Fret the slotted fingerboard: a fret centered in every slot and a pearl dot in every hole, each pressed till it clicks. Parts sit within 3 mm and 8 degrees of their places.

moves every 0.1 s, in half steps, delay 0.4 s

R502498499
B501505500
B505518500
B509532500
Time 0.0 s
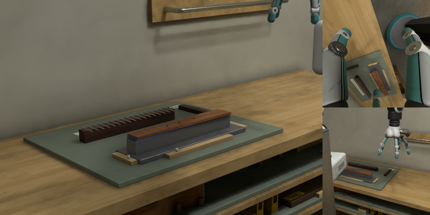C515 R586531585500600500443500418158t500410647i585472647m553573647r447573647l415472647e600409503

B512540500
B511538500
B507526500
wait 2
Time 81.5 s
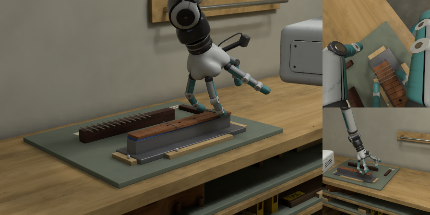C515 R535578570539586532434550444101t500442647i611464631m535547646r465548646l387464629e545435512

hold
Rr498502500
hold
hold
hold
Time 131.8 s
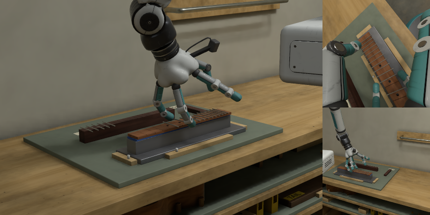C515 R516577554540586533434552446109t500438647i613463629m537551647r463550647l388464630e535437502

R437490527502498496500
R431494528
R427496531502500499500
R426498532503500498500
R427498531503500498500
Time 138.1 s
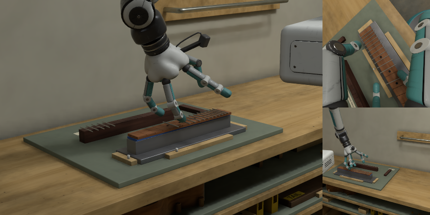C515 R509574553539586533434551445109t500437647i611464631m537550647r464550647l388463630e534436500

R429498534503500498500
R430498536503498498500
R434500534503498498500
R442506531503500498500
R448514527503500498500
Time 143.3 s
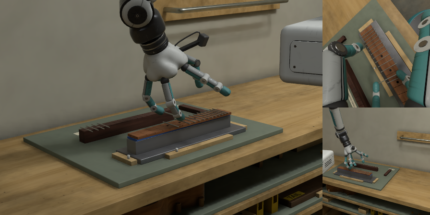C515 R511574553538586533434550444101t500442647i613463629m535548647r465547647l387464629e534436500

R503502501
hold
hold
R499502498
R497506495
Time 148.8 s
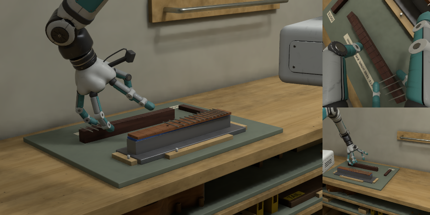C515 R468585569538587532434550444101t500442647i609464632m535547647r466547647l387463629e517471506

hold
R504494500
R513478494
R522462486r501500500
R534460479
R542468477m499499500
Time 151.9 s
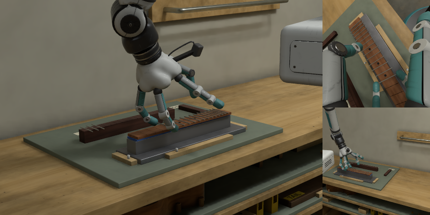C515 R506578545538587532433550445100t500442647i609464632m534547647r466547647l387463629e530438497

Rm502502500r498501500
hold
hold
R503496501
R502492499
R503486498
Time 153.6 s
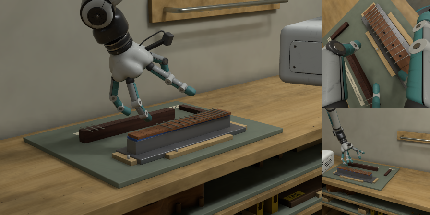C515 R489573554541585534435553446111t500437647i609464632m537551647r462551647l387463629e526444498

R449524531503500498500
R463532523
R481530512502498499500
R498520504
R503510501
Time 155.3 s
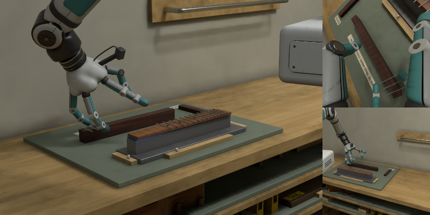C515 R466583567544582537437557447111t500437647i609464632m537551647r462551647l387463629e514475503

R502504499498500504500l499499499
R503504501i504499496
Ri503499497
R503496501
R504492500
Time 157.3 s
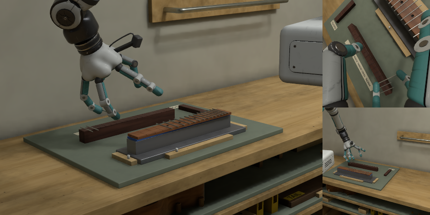C515 R474575561537587533434549444101t500442647i613463629m535548647r466547647l387463629e520456502

R558500464
R555500467
R549500470
R543502474
R534504479
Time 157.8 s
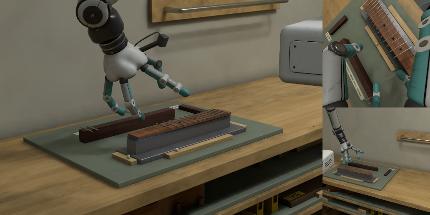C515 R489574551537587532434549444101t500442647i613463629m535548647r466548647l387463629e526443498

R527508486
R516512492
R508516498
hold
R503502501
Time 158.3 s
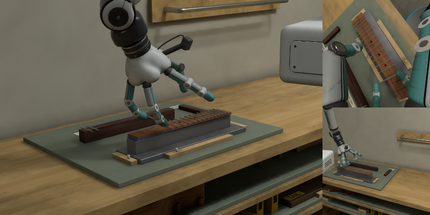C515 R501575543537587532434549444101t500442647i613463629m535548647r466547647l387463629e530437495

hold
hold
R499502498
R498506497
R498506497
R502504499t500498500m501501500r499501500
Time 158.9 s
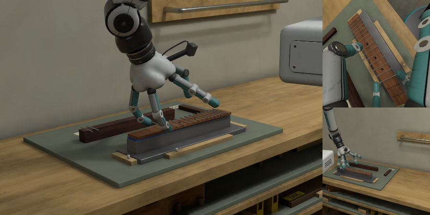C515 R503577542538587532434550444101t500442647i613463629m535548647r466547647l387463629e529438495

R503502501t500495500m502503500r497503500
R503500501
Rr498503500
hold
R503494501m501501500
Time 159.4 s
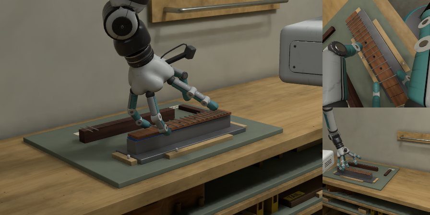C515 R502579542538587532434550444102t500441647i613463629m535548647r466548647l387463629e528439495

R503492501
R503486501
R501482502
R487480510
R471482518502500499500
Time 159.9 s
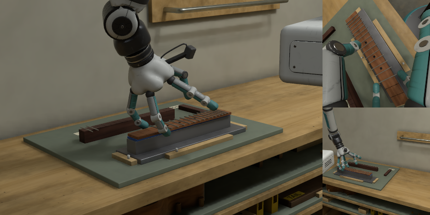C515 R502579542538587532434550444110t500437647i613463629m537551647r463551647l387463629e528439495

R454484528502500496500
R441488534502500496500
R431492540502500496500
R428496544504500495500
R425496546505500497500
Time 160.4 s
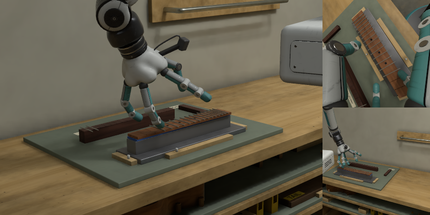C515 R497574544538586533434550444110t500437647i613463629m537551647r463551647l387463629e528438495

R425498546505500497500
R432504542
R438512536503498498500
R451522530503498498500
R463532523503500498500
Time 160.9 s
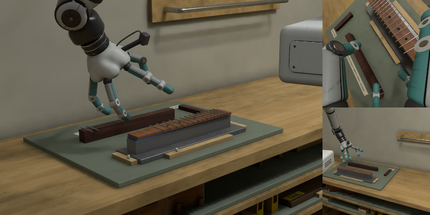C515 R477573556542584535436555446110t500437647i613463629m537551647r463551647l387463629e521452498

R482530513
R496522505
R503510501
R504502500
hold
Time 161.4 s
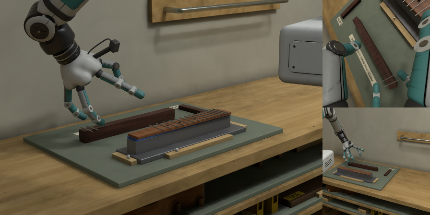C515 R463579564545581537438558447110t500437647i613463629m537551647r463551647l387463629e513473501

hold
R503502501
R503504501
R504504500
R503504501t500502500m499499500r501499500
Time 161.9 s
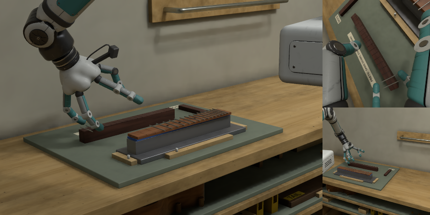C515 R462581564544581537438558448110t500437647i613463629m537551647r463551647l387463629e513476501

R503504501498500504500t500503500i499500501m499498500r502498500l500501501
R504504500494500506500t500509500i496501504m495493500r505493500l503501503
R506504501494500509500t500502500i499500500m499498500r501498500l500501500
R504506502492500510500t500504500m498497500r502497500
R503504501t500499500m500501500r500501500l499499499
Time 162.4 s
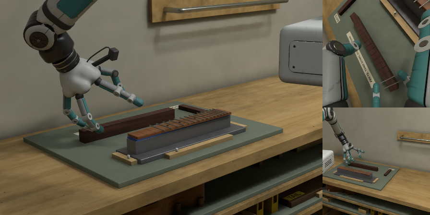C515 R462582564544581537438558448110t500437647i613463629m537551647r463551647l387463629e512477502

R503504501498500504500l499499499
R502502499i502499498
hold
R503496501i505499496m499500500
R503494501i503499498
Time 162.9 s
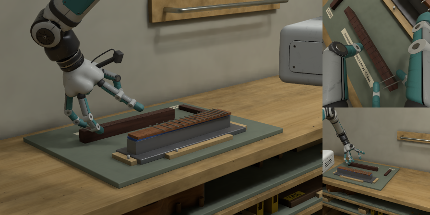C515 R463585564539586533434551445100t500443647i609465633m535547647r466547647l387463629e514475503

R503490501i504499496
R504486500i503499497
Rr500499500
hold
R503498501
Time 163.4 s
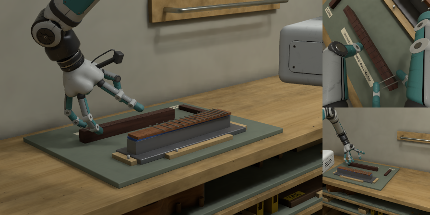C515 R462584564538586532434550444101t500442647i610464632m534547647r466547647l387463629e514474503

Rr501500500
hold
hold
R510486496
R519468488
R529460482
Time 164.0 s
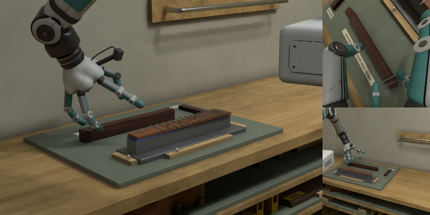C515 R462583564539586532434550444101t500442647i613463629m534547647r465547647l387463629e514473503

R536464475
R542472472
R548480468
R553490465
R555494464
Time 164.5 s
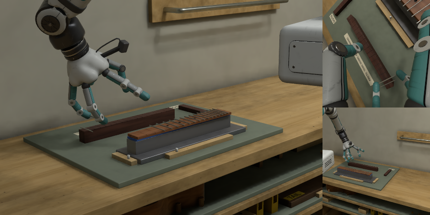C515 R467577561538586533434550444101t500442647i613463629m534547647r465547647l387463629e516465502

R557496463m500499500
R557498463
R557498463
R553498465
R548500468m499500500
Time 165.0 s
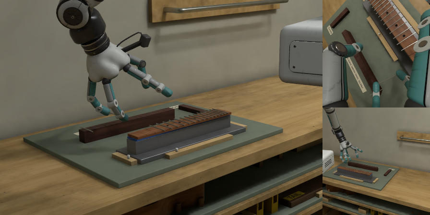C515 R480574552538586533434550444101t500442647i613463629m534547647r465547647l387463629e521450498

R545502470
R536504475
R529506482
R520510490
R511514495
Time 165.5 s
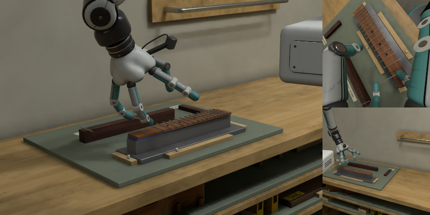C515 R493574542538586533434550445100t500442647i613463629m535547647r466547647l387463629e526440494

R504514500
hold
hold
hold
hold
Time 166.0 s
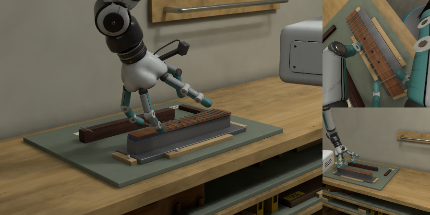C515 R498577539539586533434550445100t500442647i613463629m535547647r466547647l387463629e527439493

R501502497
R500504496
R498506497500502500500r501499500
R500506500t500498500m500501500r500501500
Rt500495500m502505500r497504500
Rm503505499
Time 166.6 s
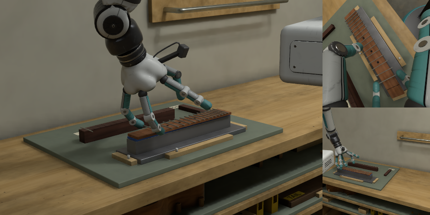C515 R498578538539586532434550445100t500442647i613463629m535547647r466547647l387463629e527440493

hold
Rm501501500
R503496501
R503492501
R504486500
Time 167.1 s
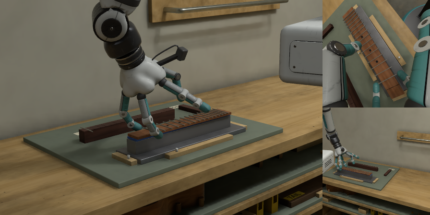C515 R498579538539586532433551445109t500438647i613463629m536551646r463550647l387463629e526441493

R501482502
R487480510
R472480519502500499500
R457484529502500496500
R442488536502498496500
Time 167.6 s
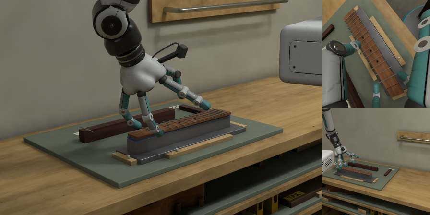C515 R498577538539586532433550445110t500437647i613463629m537551647r463551647l387463629e526440493

R434492541502498496500
R429494546503500498500
R426496548505500497500
R428498547
R433504544503498498500
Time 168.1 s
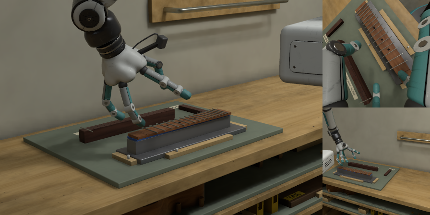C515 R488573544540585533435552445110t500437647i613463629m537551647r463551647l387463629e524443494

R440512539503498498500
R452524532503500498500
R464532525
R482530513
R496522505
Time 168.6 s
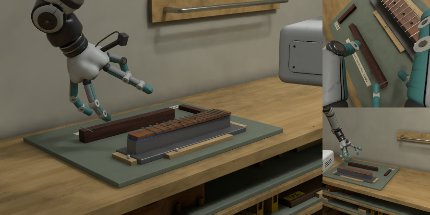C515 R466574557544582536437557447110t500437647i613463629m537551647r463551647l387463629e516461498

R503510501
hold
hold
R503502501502498499500
R503506501
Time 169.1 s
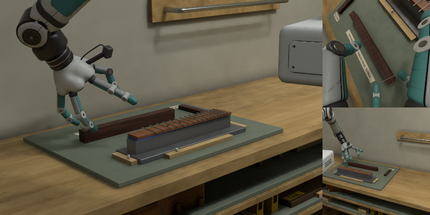C515 R459581562545582537437558447110t500437647i613463629m537551647r463551647l387463629e512478500

R504506500
R504506500t500502500m499498500r501499500
R504506500498500504500t500503500i499500501r502498500l501500501
R503504501494500506500t500509499i496501504m495493500r505493500l504501504
R504502502492500510500t500502500i500501500m499498500r501498500l500501500
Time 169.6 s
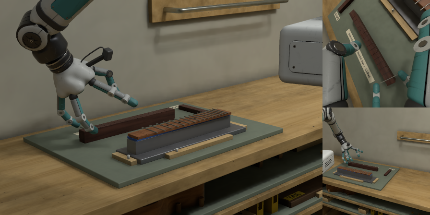C515 R459582562544581538438558447110t500437647i613463629m537551647r463551647l387463629e511479500

R506504501492500510500t500503500i500500499m498497500r502497500
R503504501495500508500t500498500m500500499r501500500l499500499
R503506501i504499496m499500500r501500500
Rt500499500i504499496l498499498
Ri504499496l496499496
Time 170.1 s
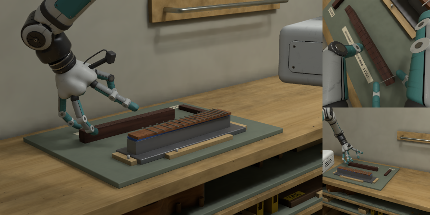C515 R460584562540585534435553445100t500443647i611464631m534547647r465547647l389464631e512478501

R503496501l496499496
R504494500
R504490500
R503486501
hold
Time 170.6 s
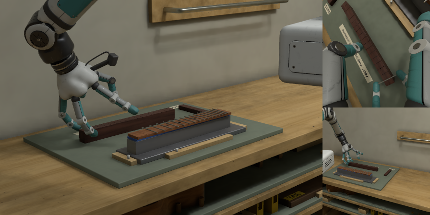C515 R459585562538586533434551444101t500442647i609465632m534547647r466547647l390465632e513476502

R503494501
hold
hold
R512478493
R523460484
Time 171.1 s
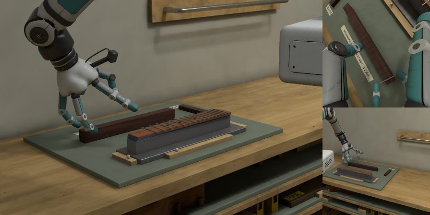C515 R459583562538586533434551444101t500442647i609465633m534547647r466547647l390465632e513475502

R533456477
R538466474
R542476469
R547484466m499499500
R552492463
R555496459
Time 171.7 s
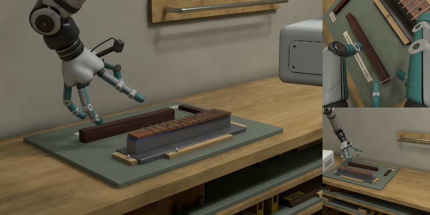C515 R464576558538586533434551444101t500442647i609465633m534547647r466547647l390465631e515465500

R557498458497502499500
R555498459
R552498463
R551498464
R546500467
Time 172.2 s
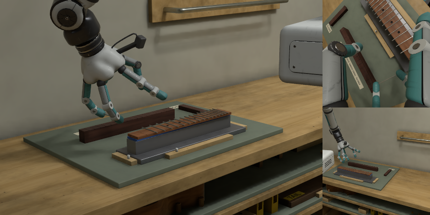C515 R476574549538586534434551444100t500442647i609465633m534547647r466547647l390465631e520451496

R541504470500500500500
R533504477m499500500r501501500
R526506484
R515512491
R506516499
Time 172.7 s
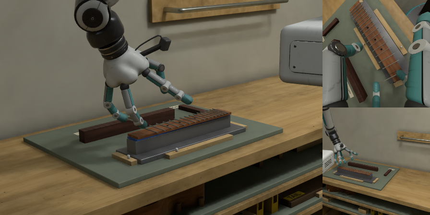C515 R490574538538586533434550444100t500442647i609465633m534547647r466547647l390465631e525441492

R503510501
R503502501
hold
hold
Rr500499500
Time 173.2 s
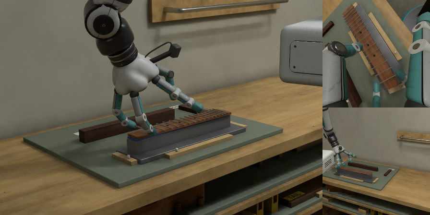C515 R494577535539586533434551444101t500442647i609465633m534547647r466548647l389465631e525440491

R503500501
R501502497500502500500
R500506496500504500500
R501506497
R503504501t500497500m501502500r500502500
R503502501t500495500m503505500r498504500
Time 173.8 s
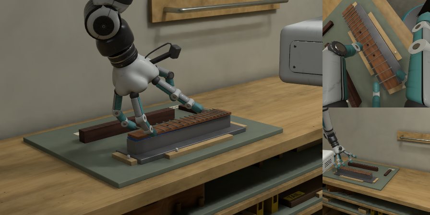C515 R494577535539586533434551444101t500442647i609465633m534547647r465547647l389465631e525440491

R503500501r498505500
Rm502503500r498503500
R503496501r499501500
R503494501
R503490501
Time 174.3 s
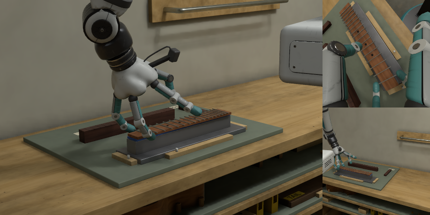C515 R494579534539586532433551446104t500440647i609465633m535548647r465548647l389465631e524442491

R503486501
R503484501t500503500m499498500r501498500l498499498
Rt500506500m497495500r503495500
R502494499498500501500t500509500m495492500r505492500
R500496500498500504500t500511500m494491500r507491500
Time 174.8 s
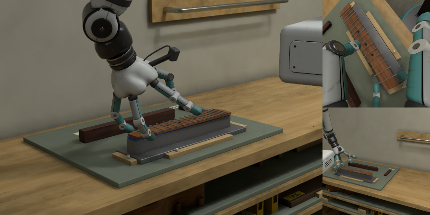C515 R494578534539586532433551446110t500437647i609465633m537551647r463551647l389465631e524441491

R500496500496500505500t500511500m493490500r507490500l498499498
R501496497496500505500t500511499m493490499r507490499
R500494496496500505500t500511495m493490495r507490495
R498494497495500508500t500512491m493490491r507490491
R499494498494498509500t500511489m494491489r507491489
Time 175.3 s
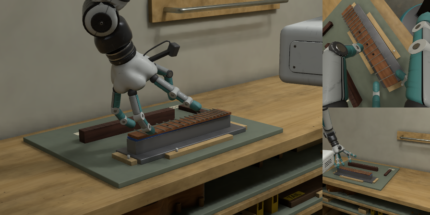C515 R493576534538587531433549445094t500445647i609465633m533545647r467545647l389464631e525440490

R499494498494498509500t500510490m494492490r506492490
R496494498493500507500t500510494m494492494r506492494
R498494497494500506500m494492497r506492497
R498494497495498508500m494492499
R498494497495500508500t500502500m497496500r503496500
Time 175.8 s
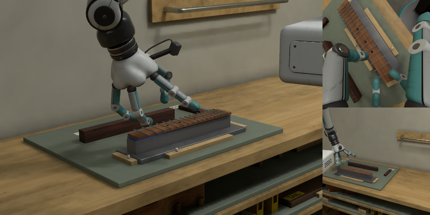C515 R492575533533590527430543443057t500464638i609465633m522530639r478529639l388464630e528437491

R499494498494500506500t500503500m497496500r503496500
R500496500496500505500t500504500
R501496497496500505500t500504500
Rt500502499m499499499r501499499
R502498499t500505497i502499498m497497497r502497497l501500501
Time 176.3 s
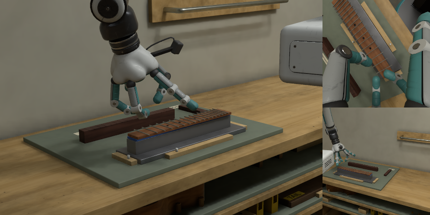C515 R490574532527594523428535440033t500474633i609465633m514519633r486520633l388464630e530435491

R503504501498500501500t500502500i504498496m499499500r500499500l499500499
R503508501t500501499i503499497m499498499r501498499l500500499
R503510501t500504498i501500499m498496498r503496498l502501502
R503512501t500500501i504499496m501501501r500501501l498499498
R503512501i504499496
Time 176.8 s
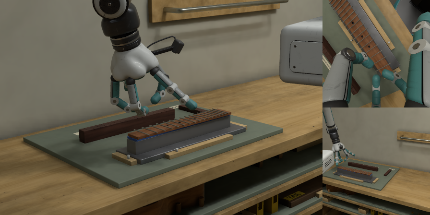C515 R490574532524595520427531439025t500478632i609465633m512516632r488516632l388463630e531434491

R503510501i504499496l497499497
R503508501i504499496
R503506501t500502500m499499500r501499500
R503504501t500502499i503499497m499498499r501498499l501500500
R503504501t500500501i504498496m499500500r500499500l500500499
